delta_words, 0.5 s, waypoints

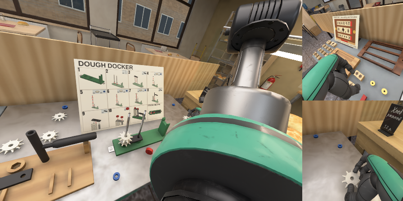R 320 394 490, -41 90 16, 35 -1 94, 18, tips 16 24 107, 17 68 108, 6 45 63, -10 43 56, -22 42 51. L -469 145 -37, 1 97 26, 100 0 -5, 17, tips 15 -25 124, 15 -70 126, 6 -43 74, -10 -40 66, -21 -39 59. Base. Head -59 25. Camera 427, 13 54 83, 97 -24 0

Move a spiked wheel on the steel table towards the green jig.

R right 11 down 25 near 30 tipnear 1 ccw 2 close 15t499504498i501492497m500499501r500500500l501499501 L right 0 close 1t500501500i500500500m500500500r500500499l500500500 B500500500
